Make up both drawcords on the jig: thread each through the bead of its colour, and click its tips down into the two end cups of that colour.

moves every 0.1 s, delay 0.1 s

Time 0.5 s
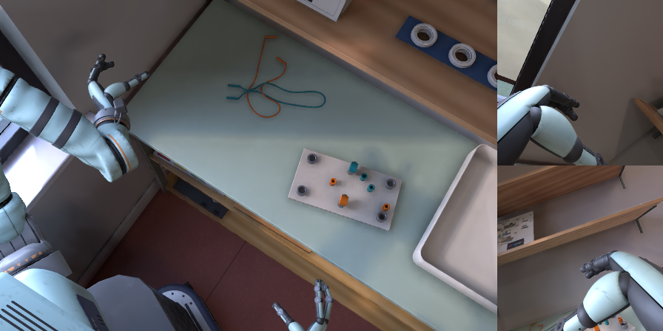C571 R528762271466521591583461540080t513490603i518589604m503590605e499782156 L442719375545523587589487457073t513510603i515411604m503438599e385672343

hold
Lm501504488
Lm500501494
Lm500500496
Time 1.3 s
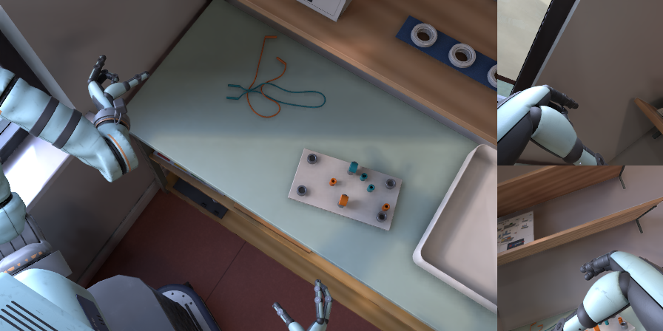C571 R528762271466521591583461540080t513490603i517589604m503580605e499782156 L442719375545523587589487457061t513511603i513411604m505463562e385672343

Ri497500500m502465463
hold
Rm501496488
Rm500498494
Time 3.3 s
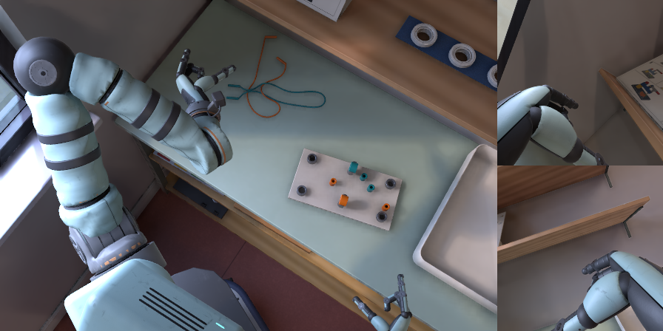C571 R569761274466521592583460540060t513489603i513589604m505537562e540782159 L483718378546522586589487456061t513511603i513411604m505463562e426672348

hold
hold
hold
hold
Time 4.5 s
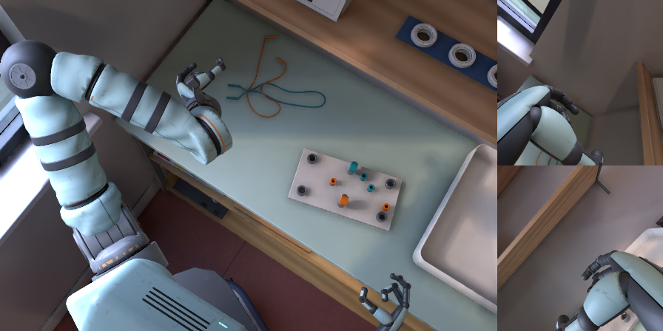C571 R571769279455485588589504546034t513506596i513570594m505537562e541784163 L482716375538515591572433481034t513494596i513430594m505463562e419675348

R504508509512495537500t501511497i501491499e478518524 L496496489485487466500t501489497i501509499
R505507508512495537500t501509498i501489499e483514522 L497498488484487468500t501491498i501511499
R507505508512495537500t501510499i501494499 L498499487483486468500t501490499i501506499
R508505508512495537500i501495500 L500500486482485469500i501505500
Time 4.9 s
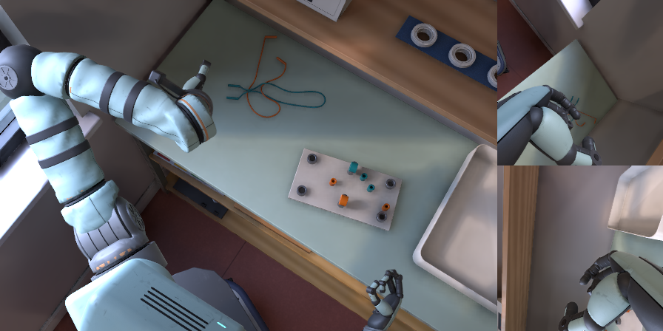C571 R573771283468446578571541557016t514518591i514558592m505537562e531792174 L481715370528520594530405511016t514482591i514442592m505463562e411685352

R509504508511495536500i500497500 L501500486480485470500i500503500e501541519
R510504508511494536500t499495499i500497499 L501501486479485471500t499505499i500503499e501540515
R510504508510493537500t500502498i502491496m500500498 L502503486478484472500t500498498i502509496m500500498e501538512
R510504508510493537500t500501500i500499500m500501500 L505506486477484474500t500499500i500501500m500500501
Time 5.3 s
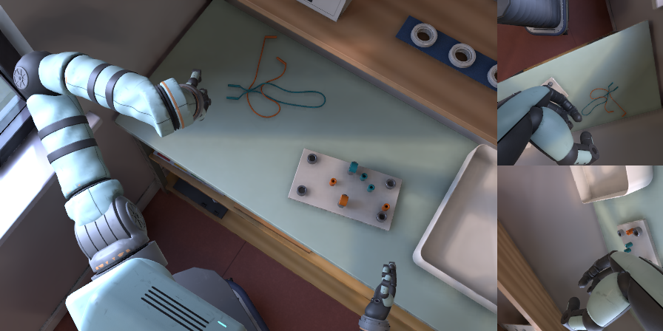C571 R579773287500424565535561571010t514522590i515554591m505536562e528795181 L481717364520538590480411542010t514478590i515446591m505463562e410704361

R510504508509493537500t500502501m500500501 L508508487475484476500t500498501m500500501
R509504509508492537500i499502501m500500501 L511512487474483477500i499498501m500500501
R509503509507491537500t500501500i499502501 L515515487473482479500t500499500i499498501
R508502509506490537500 L521520487472481482500e509533504
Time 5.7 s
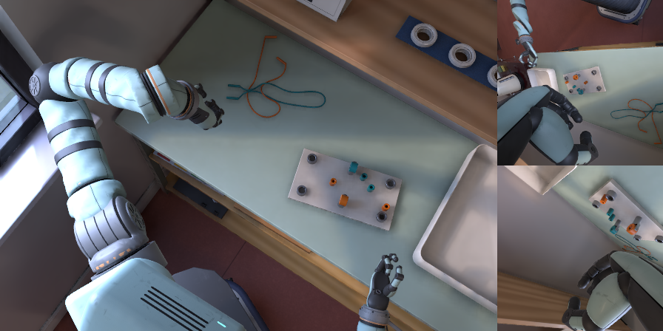C571 R584775291536426557490558581008t514524591i515552591m505537562e531794184 L485723359517564575439447559008t514476591i515448591m505463563e411719364

R506501510505490537500 L527524486472479484500e512532504
R505501510504490537500 L534529483472478486500e516528503
R503500509503489538500 L539534479472477488500e520527503
R502499508502489538500 L541537474473477491500e524526504
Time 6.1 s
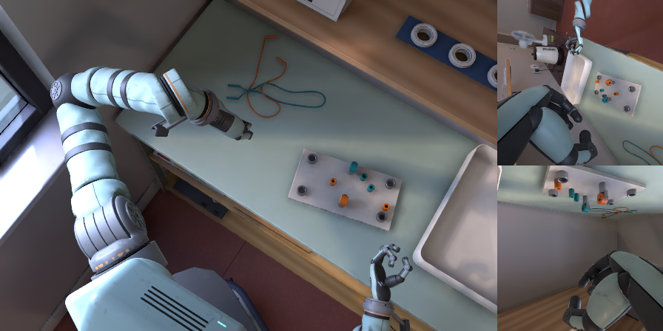C571 R588778296563451561450535579007t514525590i515554592m505537562e542790183 L499736352514587547413488547007t514475590i515446592m505463563e416732366

R501499507501490537500 L540537471475478493500e530525503
R500498505500491538500 L538535468477479495500e533526502
R499496504498491538500 L535533466479480496500e536528499
R499496503497492538500 L532531463480480496500e538532495
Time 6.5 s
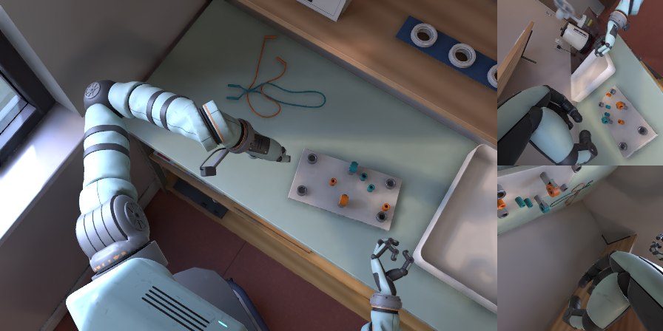C571 R588779300571491570429498571007t514525590i515554592m505537562e556781182 L516753338511598516402509515007t514475590i515446592m505463563e429742367

R499497502496494539500 L529530460480480496500e539535489
R499496501495497539500 L528529457479479496500e539540483
R500495500494499538500 L528528454478479496500e538545474
R501495500493501538500 L527529449477479495500e533551463
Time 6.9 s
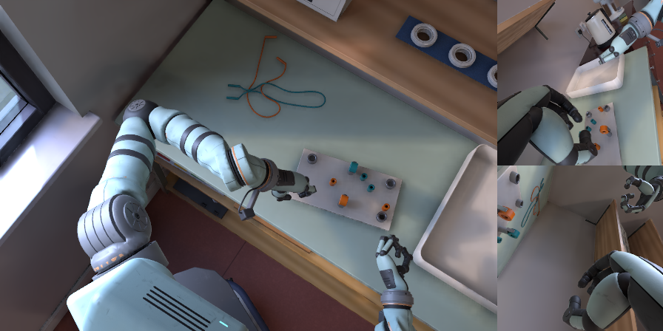C571 R588780301558535574437462568007t514525590i515554592m505537562e568767181 L530766320516598488403513480007t514475590i515446592m505463563e446757363

R502495500493503538500 L525528447475479494500e525554453
R503496500494505538500 L524526446474480492500e513554445
R505496501494508538500 L522525446474482490500e503548441
R506496503494510537500e509485510 L519522448474486489500
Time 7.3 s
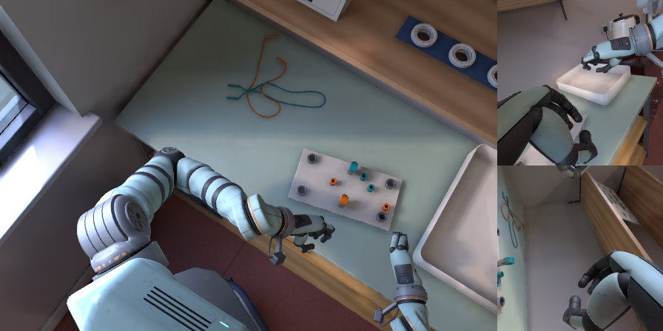C571 R589779301531569566471441575007t514525590i515554592m505537562e577754182 L543778296534585459416508447007t514475590i515446592m505463563e457780344

R507498506494511537500e506490512 L514520454476490489500
R508499509495513537500e504495515 L508514467483494492500
R507499510496513533500e502499515 L503508481490497495500
R503500507497508520500e501501510 L501504492496499497500
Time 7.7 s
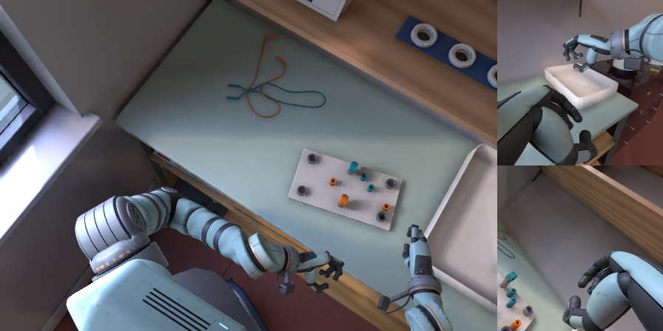C571 R591780304498583556519445581007t514525590i515554592m505537562e579749187 L549785278550564441424500435007t514475590i515446592m505463563e454792324

L499501498
hold
R499498499500500500500 L499499499500500500500
L499499500
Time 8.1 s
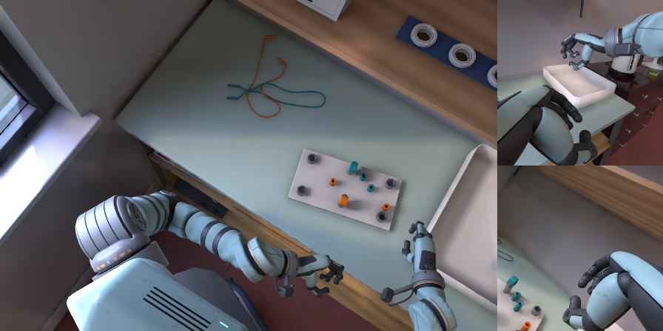C571 R592780305491583555528449581007t514525590i515554592m505537562e580750190 L550786277552562441424500434007t514475590i515446592m505463563e452793322

hold
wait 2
R498498500 L498498500
R497497500
hold
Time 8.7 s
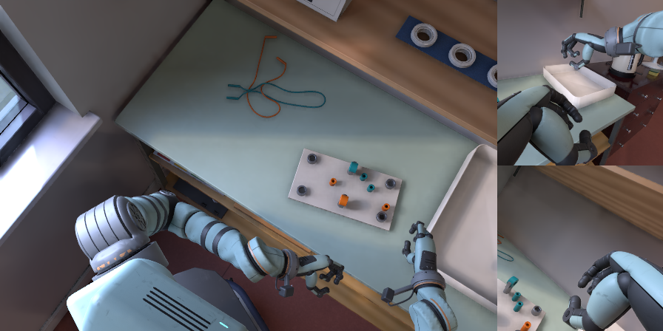C571 R592780305491583555528450581007t514525590i515554592m505537562e580749190 L550786277552562440425500434007t514475590i515446592m505463563e452793322

L499498500
hold
hold
R502501507499506515500 L499499500
R505505515497513530500 L499500500
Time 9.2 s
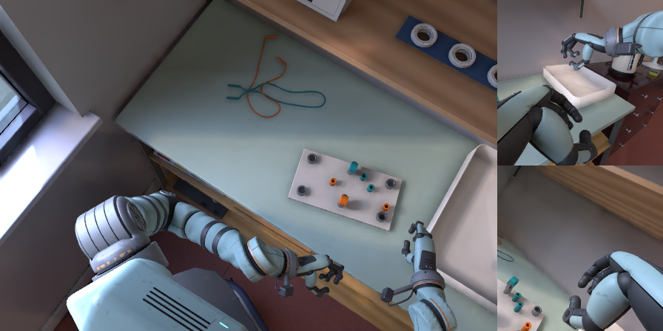C571 R592780305491583555528449581007t514525590i515554592m505537562e580750190 L550785277552562440425500434007t514475590i515446592m505463563e452793322

R505508519496515535500
R503510520496515535500 L499499500
R499511519496513531500
R497510517496511526500
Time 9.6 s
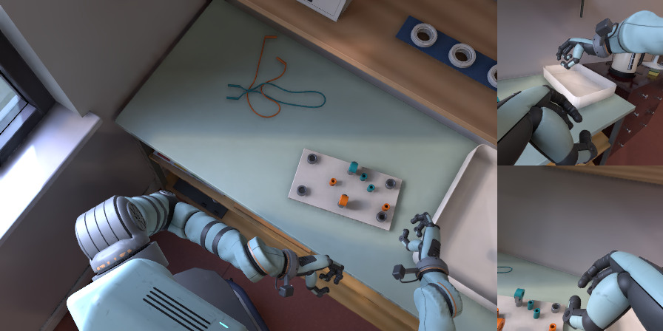C571 R593783313462574555564478574007t514525590i515554592m505537562e579752199 L550786277552562441425500434007t514475590i515446592m505463563e452793322

R497507511498507516500
R497503504499503507500
R498500501
R499498500500501500500
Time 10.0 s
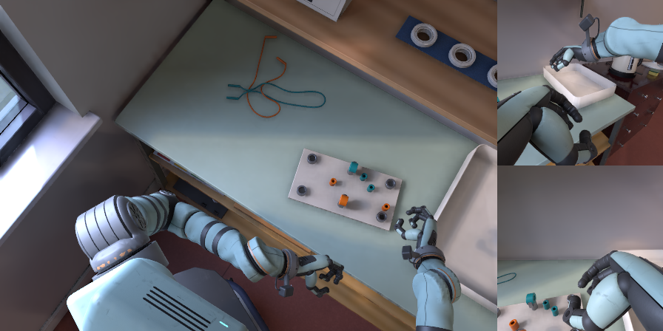C571 R591787318449565557574500567007t514525590i515554592m505537562e578753206 L550786277552562440425500434007t514475590i515446592m505463563e452793322

hold
R499499499500500500500
hold
R499498500
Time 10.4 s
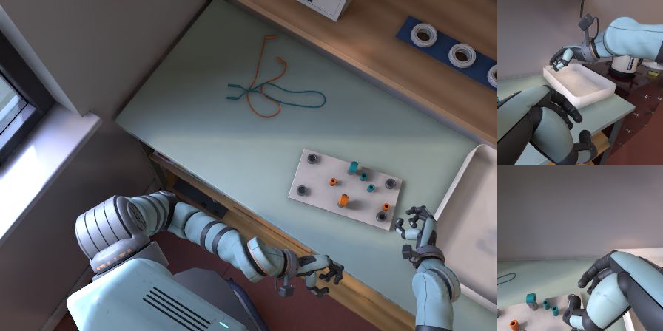C571 R591787318449564557575500566007t514525590i515554592m505537562e578753206 L550786277552562440425500434007t514475590i515446592m505463563e452793322

hold
B502500506
B505501517
B509502529
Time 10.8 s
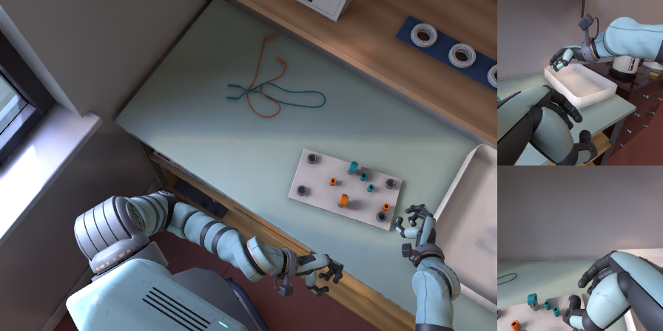C571 R591787320448564557574500567007t514525590i515554592m505537562e578753207 L549785278553562441425500433007t514475590i515446592m505463563e452793322

B512503540
B515504550
B517504559
B519505566
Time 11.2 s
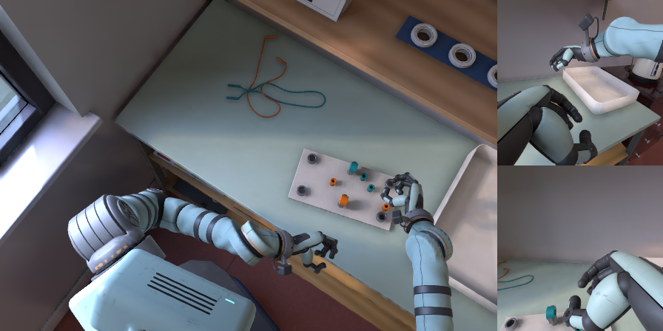C571 R583787340441564549564500577007t514525590i515554592m505537562e585753224 L548786293560562449435500424007t514475590i515446592m505463563e446793323

R498498499 B521505571
B522506574
B522506576
B521506575
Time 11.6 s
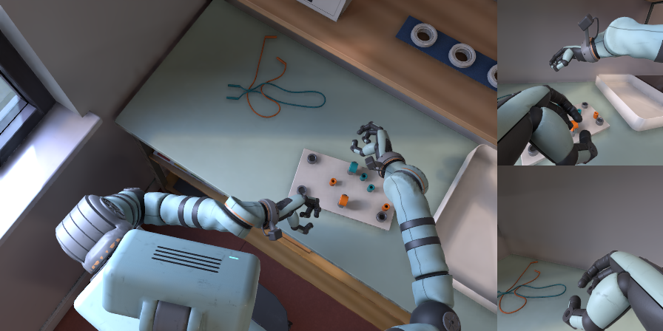C571 R564787370432564535546500589007t514525590i515554592m505537562e591753256 L540786317570562463453500412007t514475590i515446592m505463563e435793324

B521506573
B520505569
B518504562
B516504554
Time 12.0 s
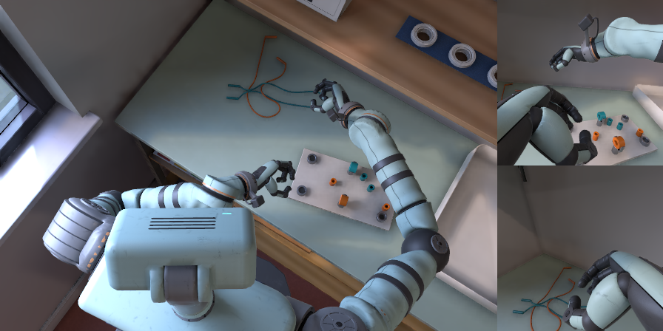C571 R539787396426564519525500597007t514525590i515554592m505537562e591753291 L527786338576561479474500404007t514475590i515446592m505463563e423793322

B513504544
B510503534
B507501523
B503500511
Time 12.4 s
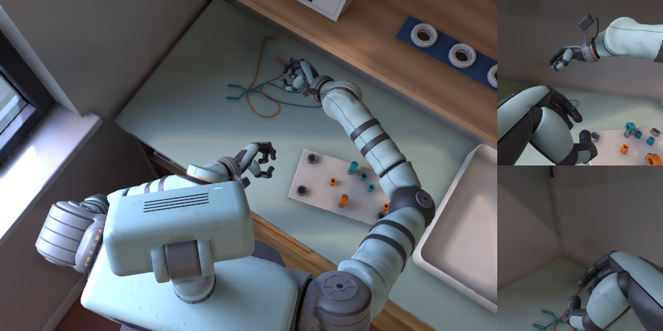C571 R523787408424564510513500599007t514525590i515554592m505537562e586753312 L518786349578561489486500401007t514475590i515446592m505463563e416793319

hold
hold
hold
hold
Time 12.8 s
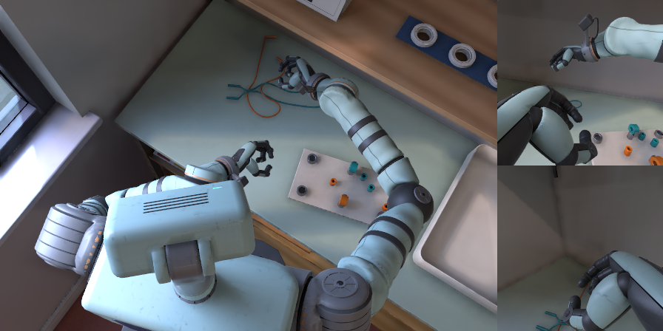C571 R522787408424564509512500599007t514525590i515554592m505537562e586753315 L518786349578562490487500401007t514475590i515446592m505463563e415793318

hold
R499500500 L499500500e502502497
R500505499e499510500 L500504499e508513483
R500512498e499520500 L500512498e514524471
